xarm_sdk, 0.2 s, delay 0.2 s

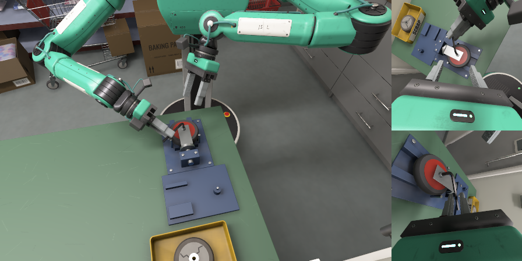R 564 -129 97, 40 78 -48, 34 36 87, 15. L 471 -53 158, 49 -30 -82, -83 -44 -33, 66. Base. Camera 982 -71 673, -60 3 -80, 5 100 1
right.set_servo_cartesian([563.9, -128.6, 96.5, 119.0, -7.0, 149.1])
right.set_gripper_position(119)
left.set_servo_cartesian([470.9, -53.4, 158.4, -158.1, -27.9, -72.7])
left.set_gripper_position(510)
base.move(0.0, 0.0, 0.0)

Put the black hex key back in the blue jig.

right.set_servo_cartesian([562.4, -129.7, 96.5, 119.0, -7.0, 149.1])
right.set_gripper_position(3)
left.set_servo_cartesian([470.8, -53.5, 158.4, -158.1, -27.9, -72.7])
base.move(-0.1, -0.1, 0.0)
